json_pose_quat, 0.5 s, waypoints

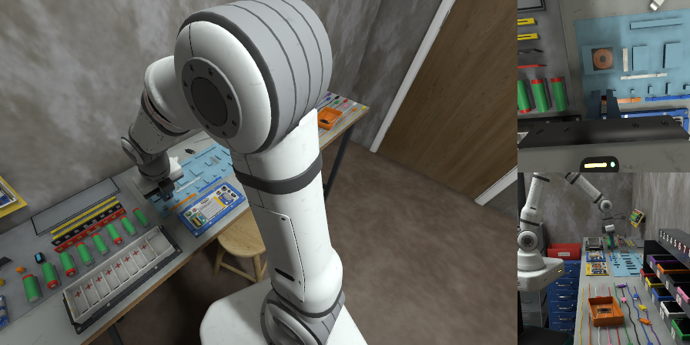R 461 221 42, 18 7 -98, 39 -92 0, 8. Camera -3 120 557, 63 -26 -73, -38 -92 0
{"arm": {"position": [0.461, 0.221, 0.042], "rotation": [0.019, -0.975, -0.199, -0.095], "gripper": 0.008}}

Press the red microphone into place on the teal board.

{"arm": {"position": [0.394, 0.179, 0.043], "rotation": [0.018, -0.975, -0.199, -0.094], "gripper": 0.005}}
